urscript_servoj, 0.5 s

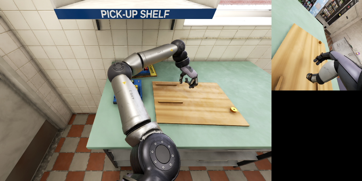R joints 107 37 -106 90 43 -79 64, 1 -583 81, 0 0 -100, -98 22 0, 38, tips 13 14 104, 20 65 105, 5 65 105, -8 34 56. Torso joints 583. Base. Head -67 45. Camera 82 -78 459, 28 -65 -70, -92 -39 0
servoj([1.8724, 0.6530, -1.8560, 1.5739, 0.7588, -1.3708, 1.1188])
rq_move(135)
set_thumb([0.013, 0.014, 0.104])
set_index([0.020, 0.065, 0.105])
set_middle([0.005, 0.065, 0.105])
set_ring([-0.008, 0.034, 0.056])
set_torso([0.583])
set_base([0.000, 0.000, 0.0000])
set_head([-1.1684, 0.7781])

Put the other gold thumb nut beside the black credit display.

servoj([2.0435, 1.0652, -2.0811, 1.4752, 0.8370, -1.2882, 0.9630])
set_middle([0.005, 0.064, 0.105])
set_ring([-0.008, 0.034, 0.055])
